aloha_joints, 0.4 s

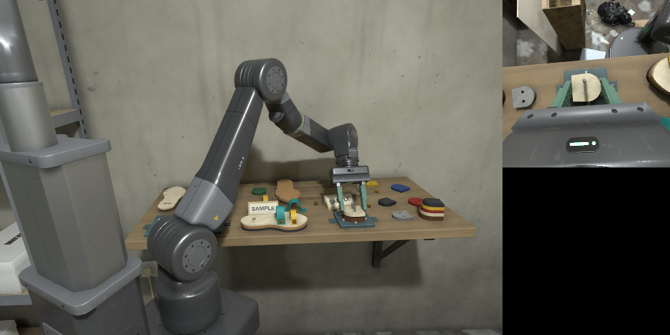R joints 16 46 73 -23 87 142, 495 -276 46, -49 -27 -83, -48 88 0, 55. Torso joints 332. Base. Camera -356 -433 461, 82 48 -32, 49 -87 -6
[0.288, 0.800, 1.268, -0.400, 1.512, 2.472, 0.50, 0.332, 0.000, 0.000, 0.000]

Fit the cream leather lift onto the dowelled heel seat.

[0.290, 0.807, 1.272, -0.396, 1.498, 2.474, 0.41, 0.331, 0.000, 0.000, 0.000]
